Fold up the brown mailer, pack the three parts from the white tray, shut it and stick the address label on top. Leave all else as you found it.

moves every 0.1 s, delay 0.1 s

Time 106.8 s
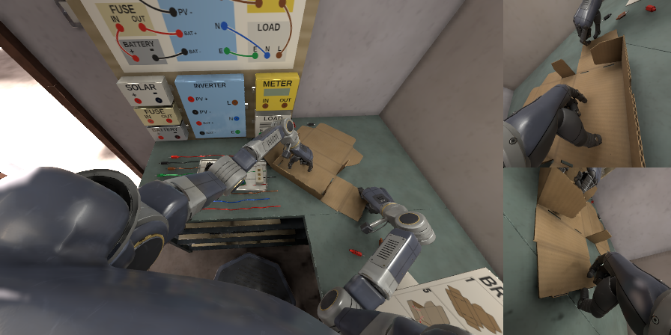C555 R616663318532592522476486596012t517527608i518564608m506544574r490540566l479539560e553633234 L556663361499600495402500520049t515496625i515407626m507456573r490459564l479460558e481605316 E520555

R490485507t502503498
R488485508502497501500t501506497i500497499m500500499l500500499
R487485509504496501500t502510496i501493497m500500497r500500497l500500498
R486486510505495501500t503515493i502489494l501500497
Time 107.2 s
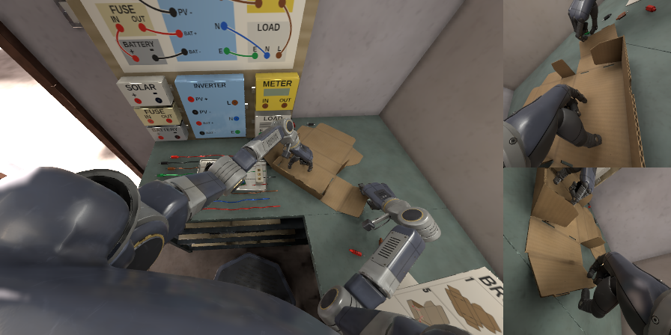C555 R614656320531592525474484595011t515528607i518563607m506544574r490540566l479539559e553633234 L556663361499600495402500520049t515496625i515408626m507456573r490459564l479460558e481605316 E520555

R484489512505495502500i502491496m500500497r500500497l501501497
R481492512505495502500t504511496i501495498m500500497r500500497
R479496511504495502500t502496503i498507505m500500502r500500502l500500502
R479501509503495501500t502491505i498509505m500500502r500500502l500500503
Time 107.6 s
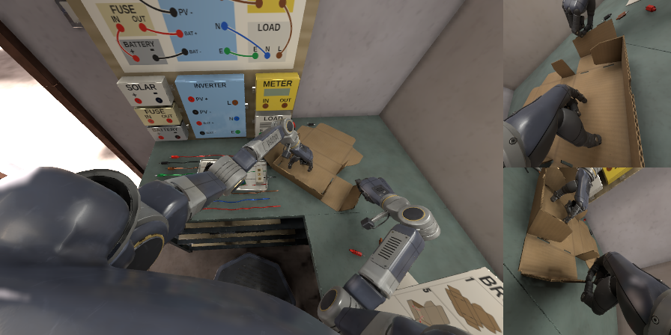C555 R608651324528590534468476591000t516540601i520554603m506544570r490540562l479540556e553633234 L556663361499600495402500520049t515496625i515408626m507456573r490459564l479460558e481605316 E520555

R478505508502496501500t502489506
R479511506500497501500t504491506m500500502r500500502l500500502
R483516505497498500500t506491507
R491517501493500501500
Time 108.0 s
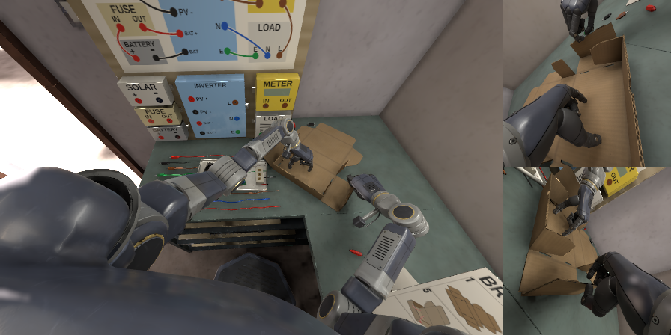C555 R600652327525590537463474589006t516532604i518562608m506543573r490540565l479539559e553633232 L556663361499600495402500520049t515496625i515407626m507456573r490459564l479460558e482605316 E520555

R500506500492504502500t504496503
R503505498490506503500t502499502
R503506498490505503500t499504499m500500502
R502505499494503502500t497506497
